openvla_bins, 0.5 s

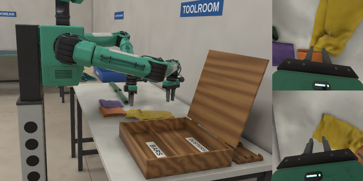R 210 55 1604, -3 97 24, -75 14 -65, 32. L -33 79 1605, -4 97 24, 23 24 -94, 30. Base. Camera 1378, 4 -97 -24

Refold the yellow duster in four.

122 128 139 128 66 113 73 127 132 135 128 128 128 70 128 128 128
